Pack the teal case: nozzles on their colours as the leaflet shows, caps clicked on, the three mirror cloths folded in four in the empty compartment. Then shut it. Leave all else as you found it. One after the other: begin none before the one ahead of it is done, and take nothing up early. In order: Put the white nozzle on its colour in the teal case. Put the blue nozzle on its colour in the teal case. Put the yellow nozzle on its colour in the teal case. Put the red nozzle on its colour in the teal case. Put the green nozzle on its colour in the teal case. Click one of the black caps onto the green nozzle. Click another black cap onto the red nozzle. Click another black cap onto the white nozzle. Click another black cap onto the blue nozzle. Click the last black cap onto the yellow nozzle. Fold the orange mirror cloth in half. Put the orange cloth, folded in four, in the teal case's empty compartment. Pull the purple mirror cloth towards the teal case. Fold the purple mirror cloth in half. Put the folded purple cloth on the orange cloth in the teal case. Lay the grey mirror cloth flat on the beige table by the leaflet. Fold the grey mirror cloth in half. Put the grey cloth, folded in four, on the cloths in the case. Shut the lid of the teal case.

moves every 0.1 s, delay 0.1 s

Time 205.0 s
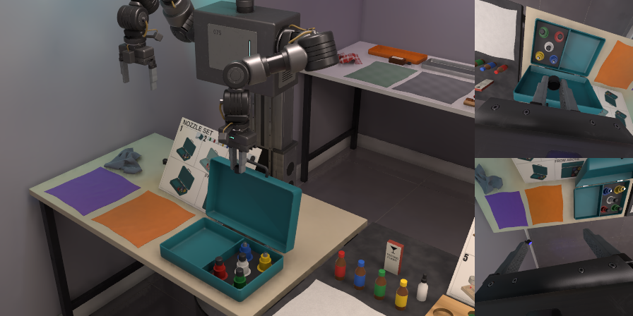C528 R417672700500600500581500441110e420580766 L493716638500600500425500566023e551629649

hold
L500509501
L499519502
L499528503500501500500
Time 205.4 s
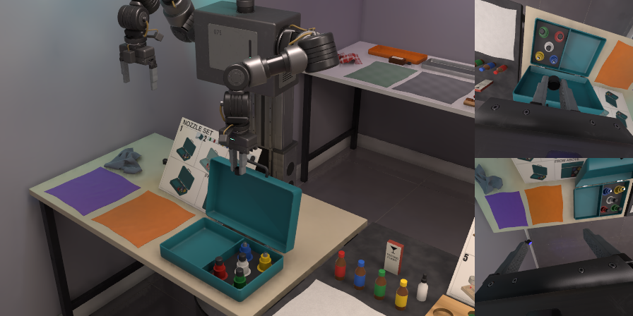C528 R417672700500600500581500441110e420580766 L494719638500600500425500566023e551630648

L499534504
L499540505
L500542505500501500500
L502543506
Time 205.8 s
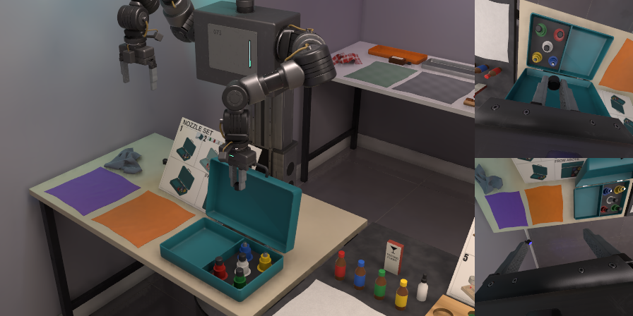C528 R417672700500600500581500441110e420580766 L493735640500600500425500567023e549639646

L503543507e498525497
L505542508e498524498
L507542509e500525498
L508541510
